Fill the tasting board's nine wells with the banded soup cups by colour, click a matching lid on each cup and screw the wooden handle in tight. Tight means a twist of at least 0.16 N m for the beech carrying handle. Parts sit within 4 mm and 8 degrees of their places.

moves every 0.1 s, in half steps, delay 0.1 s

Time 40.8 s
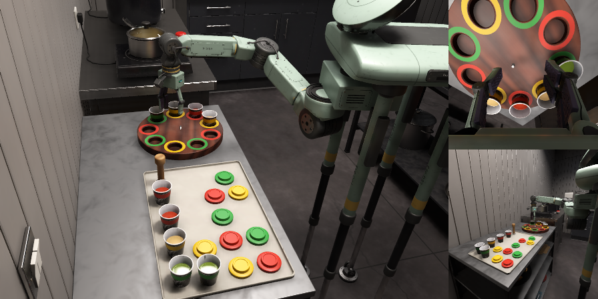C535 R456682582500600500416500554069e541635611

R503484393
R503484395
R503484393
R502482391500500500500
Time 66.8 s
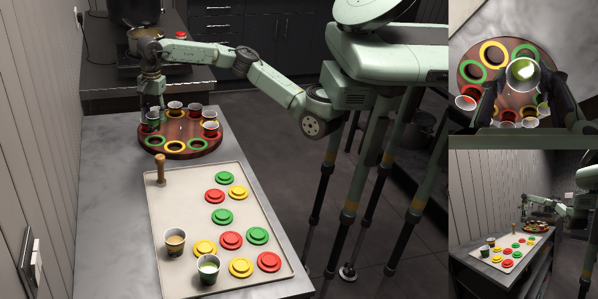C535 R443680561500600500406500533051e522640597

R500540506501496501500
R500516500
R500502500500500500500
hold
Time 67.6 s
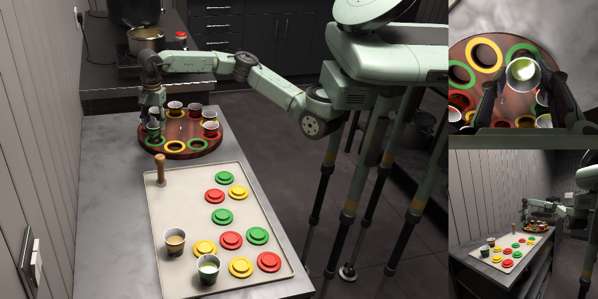C535 R442690563500600500405500530051e523645600

R501528501
R500518500
hold
hold
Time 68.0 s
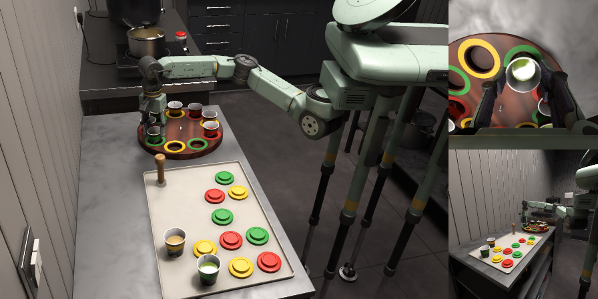C535 R442696563500600500405500530051e523648601

R500502500500500500519
hold
R500500500
hold
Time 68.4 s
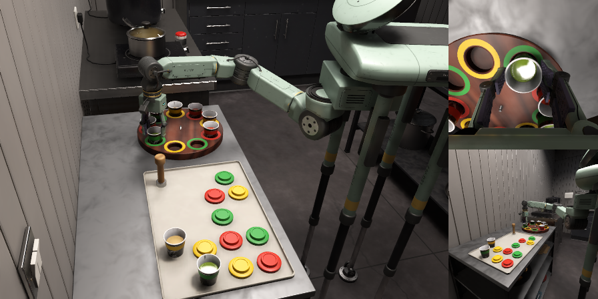C535 R442696563500600500405500530059e523648600

hold
hold
R500492500
R500478500
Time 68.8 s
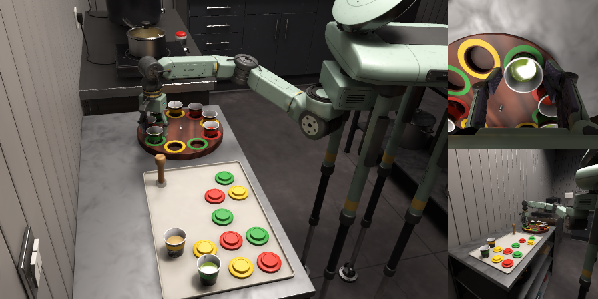C535 R442696563500600500405500530070e523648600

R502460490
R506440475500502500500
R513432452500506500500
R518440428500508500500
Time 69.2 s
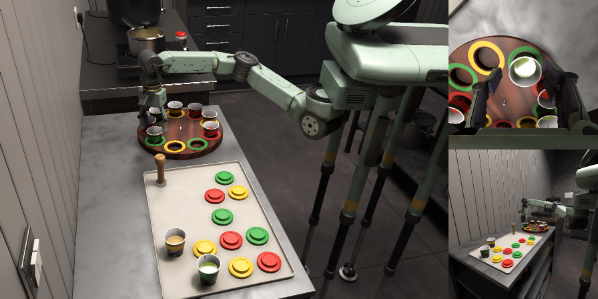C535 R443687560500600500405500531070e523644599

R523458407500510500500
R526476399499510499500
R527486395499508499500e474492464
R527494392500508500500e473494460
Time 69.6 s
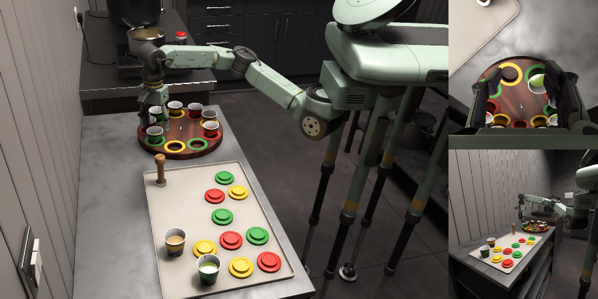C535 R447677541500600500407500538070e519637592

R527500392500510500500e472494455
R527500395500510500500
R527498395499510499500
R527498392499510499500
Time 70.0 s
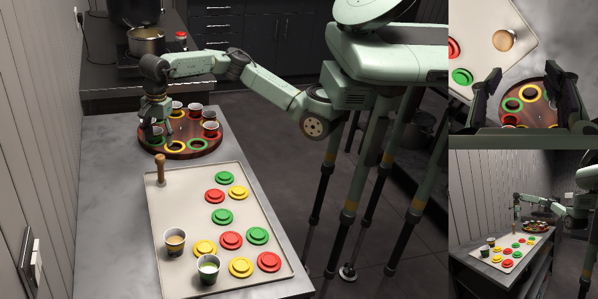C535 R453677518500600501410499544070e513636582

R527500392500510500500
R527500392499508501500
R529498393497508500500
R527498395499510499500
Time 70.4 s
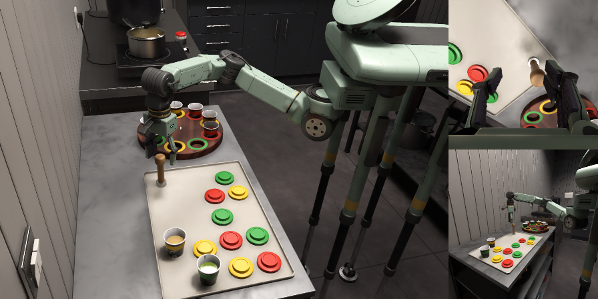C535 R459676494500600500414500550070e507633568

R527500392500510500500
R527500392499510501500
R529500393499508501500
R527502392500508500500
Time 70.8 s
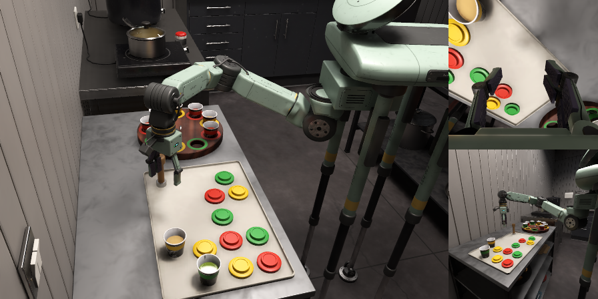C535 R465676471500600500418500557070e503632551

R527510395500510500500
R526524396499510501500
R523540410499510501500
R519556427499510501500
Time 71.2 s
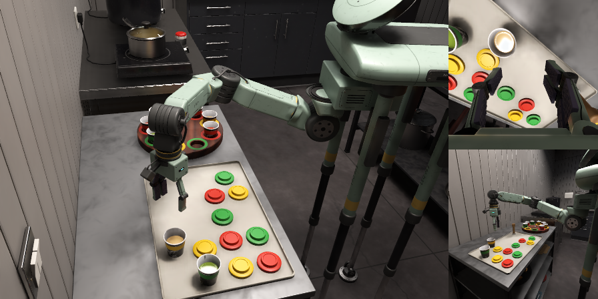C535 R471679447500600501422500562070e502633530

R513558452499508501500
R505544479499506501500
R500528494
hold
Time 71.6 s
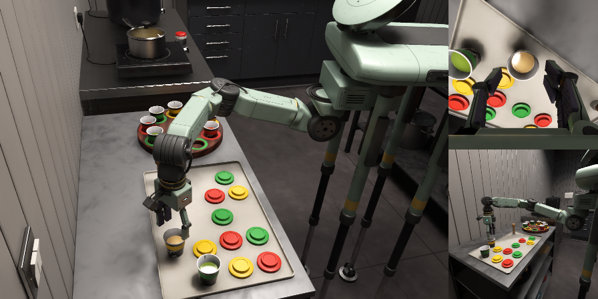C535 R474690436500600501426499567070e502638521

R500502500499500499500
hold
hold
R500512500
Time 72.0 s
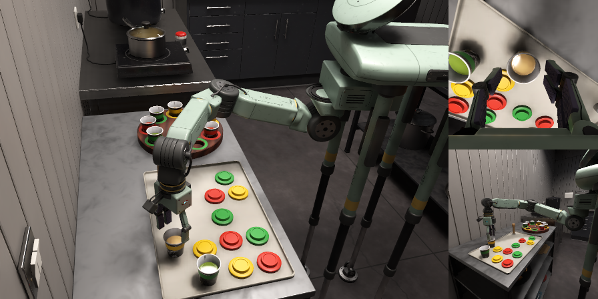C535 R474691436500600500426500568070e502639521

R500526500
R500532503
R500530503
R499518501
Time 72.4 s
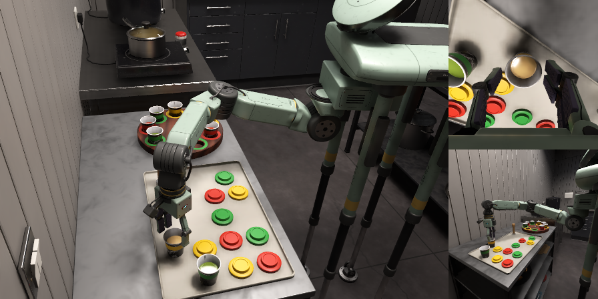C535 R474696436500600500426500568070e501641522

hold
hold
R500500500500500500477
hold
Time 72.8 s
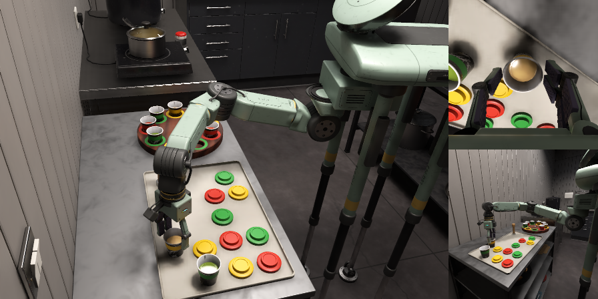C535 R474698436500600500426500568070e501642522

hold
hold
hold
hold
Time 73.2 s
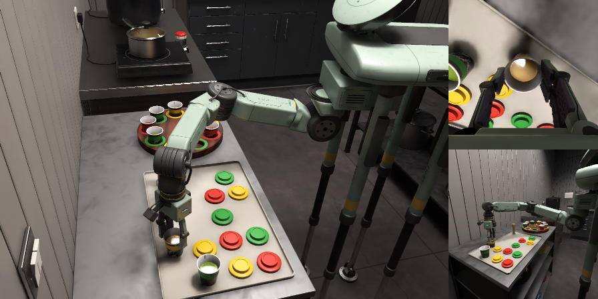C535 R474698436500600500426500568055e501642522

R500498500
R500486500
R501470501
R500444508500502500500
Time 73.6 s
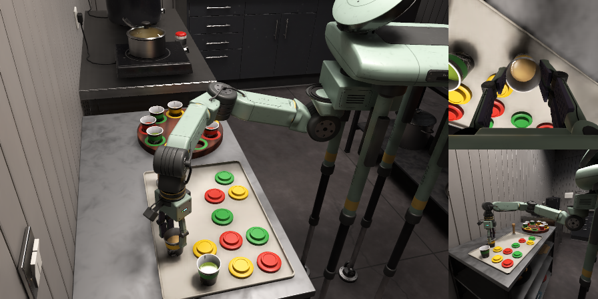C535 R474697436500600500426500568051e501641522

R497422517500506500500
R498412532500508500500
R496414548500508500500
R492424568500510500500
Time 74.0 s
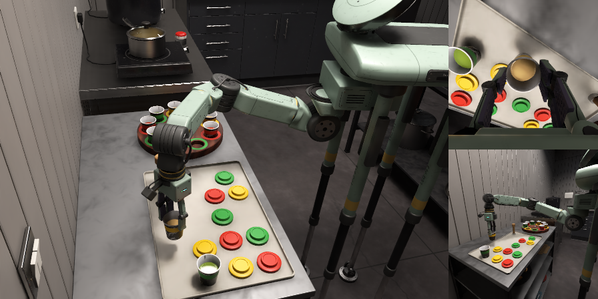C535 R474682440500600500429500570051e503634525

R490438583501512499500
R489458593501510499500
R488474599501510499500
R487486603501510499500
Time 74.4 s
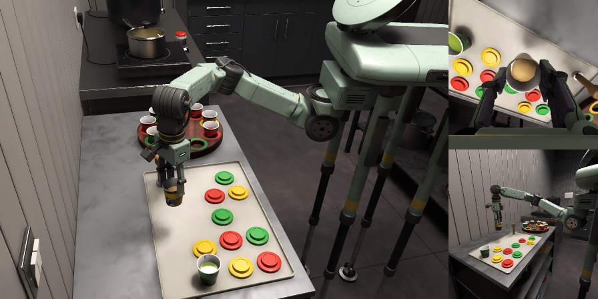C535 R472668457500600500435500576051e505626540

R488492607500510500500
R490494606500510500500
R488494607501512499500
R487492606501512499500e524506579
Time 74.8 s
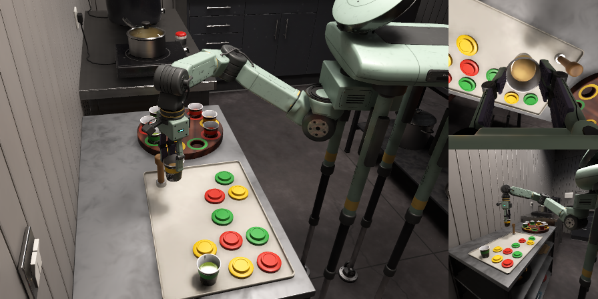C535 R470666480499600499441500580051e508625560

R488494604501510499500
R488494604501510499500
R488492604501510499500
R488492607500510500500
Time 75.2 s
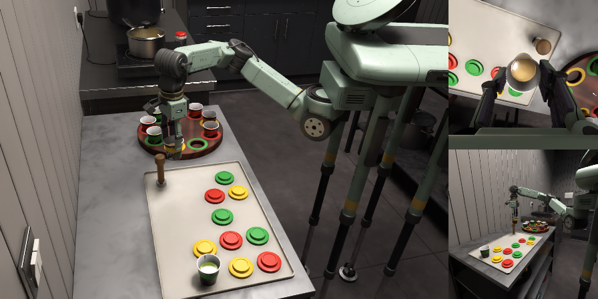C535 R467664504500600500448500585051e515626577

R488494607500510500500
R488498604501510499500
R488504602501510499500
R487520600501512501500
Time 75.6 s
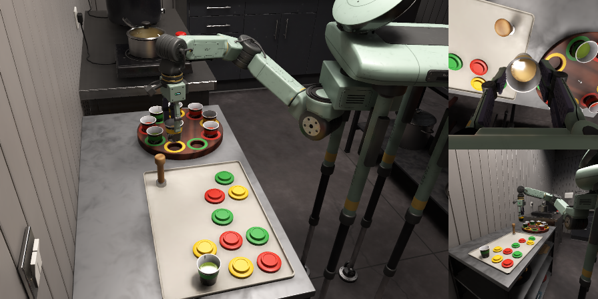C535 R465663527500600499454501589051e523627591

R489536593501512501500
R491556575501510499500
R493570559501510499500
R496578542500510500500
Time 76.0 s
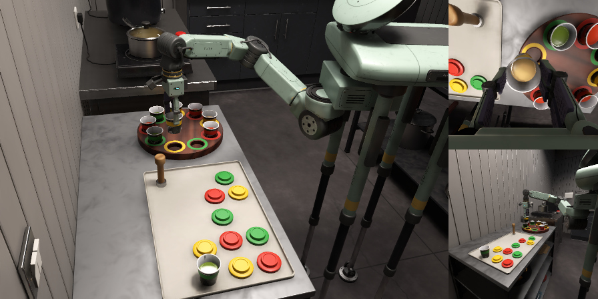C535 R462671547500600500462500593051e531632602

R498580527500510500500
R498562513501508501500
R498538504501506501500
R500516500
